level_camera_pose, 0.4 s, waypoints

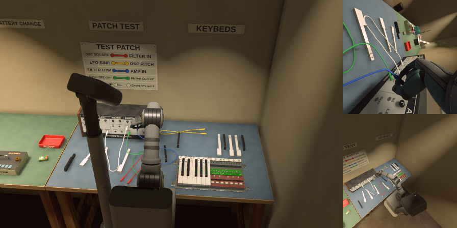R -194 1114 1422, -3 90 44, -100 0 -6, 0, tips 16 32 89, 16 47 91, 6 38 52. Base. Camera 1244, 0 58 81, 100 0 0
R452779606497590544400500494000t500500500i500500500m500500500 B500500500

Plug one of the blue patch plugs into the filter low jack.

R449805605495592538401501483000t501513493i503486490m500501499
